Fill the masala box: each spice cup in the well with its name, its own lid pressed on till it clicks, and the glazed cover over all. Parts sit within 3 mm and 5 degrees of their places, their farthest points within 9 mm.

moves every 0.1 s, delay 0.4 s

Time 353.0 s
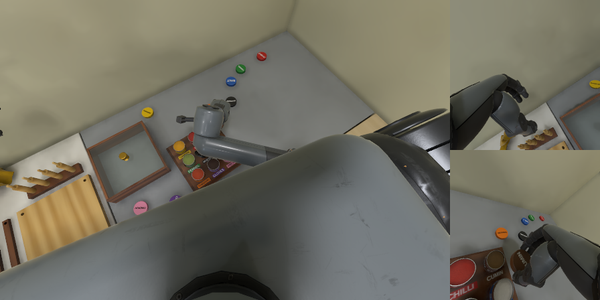C569 R487655340501600502523497597044t516511624i526572625m506572625r487542557e563613281 L366594306501600501555500416053t517488624i527419625m506419625r487459566e379520199 E477569

R501508500
R501506500
R500503500
hold
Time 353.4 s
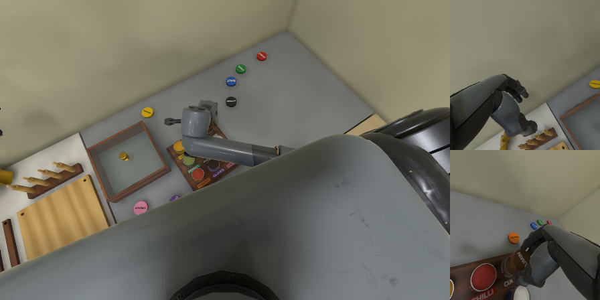C569 R481658341501600502520498598044t516511624i526572625m506572625r487542557e559614282 L366594306501600501555500416053t517488624i527419625m506419625r487459566e379520199 E477569

R500500500
Rt500515498r500501500
hold
hold
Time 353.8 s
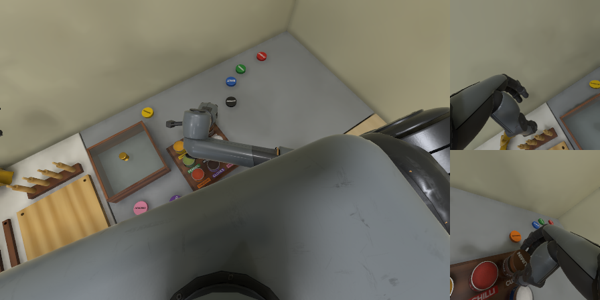C569 R481661341501600502519498598044t516511624i526572625m506572625r487542557e559614282 L366594306501600501555500416053t517488624i527419625m506419625r487459566e379520199 E477569

R501506502t501525496i499488497m500488496r500500501
R502511504t503537492i499482495m500483494
R501511503t504539490i499481494m500482493
R500510501t505540490i498480495m500480493
R500509500r500500499
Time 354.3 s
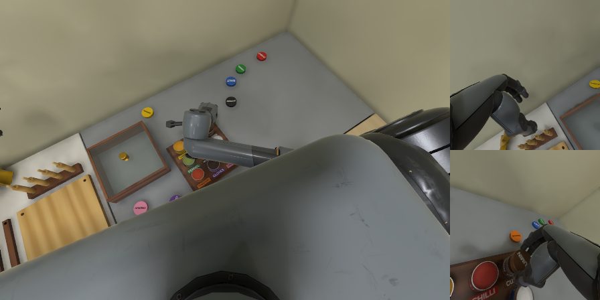C569 R481661341501600502519498598044t516511623i526572625m506572625r486543556e559614282 L366594306501600501555500416053t517488624i527419625m506419625r487459566e379520199 E477569

R500508500
R500507500
R500507500
R500507500
